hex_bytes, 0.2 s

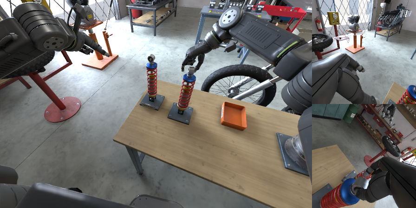R 151 304 462, -1 100 0, -99 -1 12, 17, tips 13 25 104, 13 74 106, 5 36 63, -8 34 55, -18 33 50. L -200 215 455, 54 73 42, 61 0 -79, 43, tips 13 0 104, 13 -75 107, 5 -36 62, -8 -34 55, -18 -33 50. Base. Camera 615, 0 75 66, 100 0 0

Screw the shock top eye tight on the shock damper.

8008067FD8028028E3FFF81A9047A68196E77DA8007FE7E08018097E38038007E9800800800800800800761800800800800800800800800800800800800800800800800800800
